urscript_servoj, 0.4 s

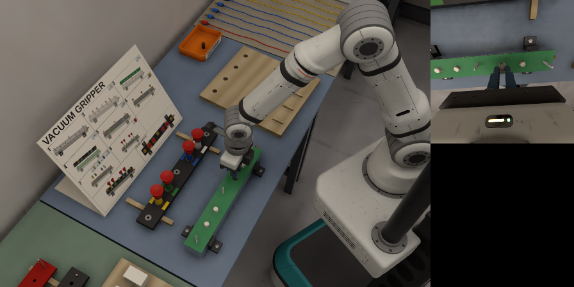R joints -55 26 121 -1 33 27, 313 362 86, 0 -1 -100, 48 -88 1, 12. Torso joints 488. Base. Camera -238 788 1177, 49 -32 -81, -54 -84 0
servoj([-0.9642, 0.4581, 2.1141, -0.0092, 0.5732, 0.4696])
rq_move(228)
set_torso([0.488])
set_base([0.000, 0.000, 0.0000])

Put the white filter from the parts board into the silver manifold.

servoj([-0.9622, 0.4737, 2.1183, -0.0063, 0.5509, 0.4650])
rq_move(254)
set_base([0.000, 0.000, 0.0001])
